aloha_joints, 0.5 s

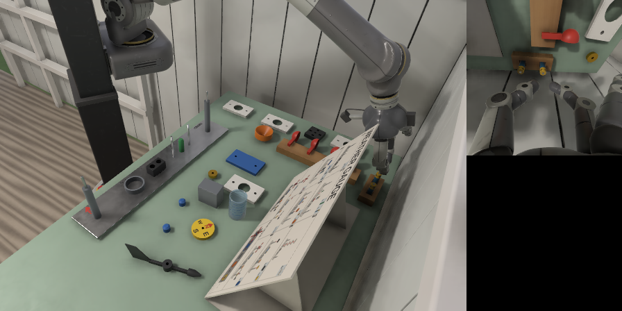R joints 48 62 -17 56 10 53 -113, 528 -675 99, 23 -26 -94, 85 52 6, 18, tips 0 -22 176, 30 125 157, 0 20 178, -30 124 157. Torso joints 759. Base. Camera -125 -1028 665, 36 64 -68, 89 -45 4
[0.841, 1.079, -0.301, 0.972, 0.180, 0.921, -1.977, 0.12, 0.000, -0.022, 0.176, 0.030, 0.125, 0.157, 0.000, 0.020, 0.178, -0.030, 0.124, 0.157, 0.759, 0.000, 0.000, 0.000]

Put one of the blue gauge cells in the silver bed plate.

[0.840, 1.093, -0.287, 1.015, 0.202, 0.846, -1.967, 0.12, 0.000, -0.021, 0.176, 0.030, 0.125, 0.157, 0.000, 0.019, 0.178, -0.030, 0.125, 0.157, 0.759, 0.000, 0.000, 0.000]
